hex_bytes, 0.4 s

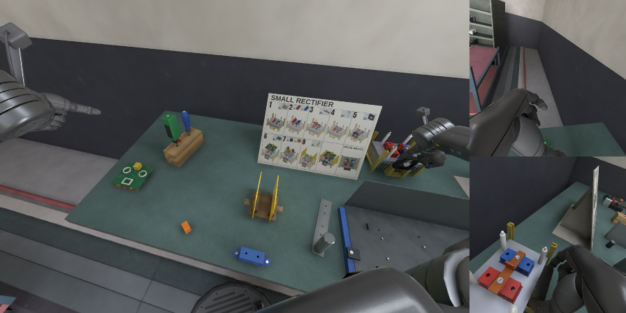R 686 525 480, 1 94 34, 99 4 -13, 36, tips 16 12 125, 15 81 125, 6 45 63, -10 43 56, -22 42 51. L -388 250 392, 13 65 75, 99 -1 -16, 54, tips 15 1 125, 15 -92 126, 6 -43 72, -10 -40 64, -21 -39 58. Base. Head -16 47. Camera 631, 0 73 68, 100 0 0

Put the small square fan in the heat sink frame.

7EE7DA81D7B27BA7E6C8A800800800800800800800800800800800800800800800800800800800800800713800800800800800800800800800800800800800800800800800800800800
